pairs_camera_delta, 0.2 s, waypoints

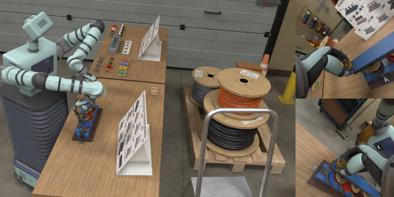R -374 89 1717, -6 82 58, -98 -15 11, 26, tips 13 20 105, 20 58 105, 6 58 105. L -353 -64 1935, -6 81 58, -99 1 -11, 25, tips 12 -19 105, 20 -57 106, 6 -57 105. Base. Camera 2085, 6 -82 -58

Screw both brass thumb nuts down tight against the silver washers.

R: position x=+0 y=+1 z=+0 rotation rx=-1.2 ry=+16.7 rz=+11.9 grip=-17 thumb thumb_x=+1 thumb_y=+16 thumb_z=-5 index index_x=-1 index_y=-7 index_z=-2 middle middle_x=-1 middle_y=-6 middle_z=-2 | L: position x=+0 y=+0 z=+0 rotation rx=-1.3 ry=+17.9 rz=+12.7 grip=-17 thumb thumb_x=+1 thumb_y=-14 thumb_z=-4 index index_x=-1 index_y=+5 index_z=-2 middle middle_x=-1 middle_y=+5 middle_z=-2 | base forward=+0 left=+0 turn_left=+0.0
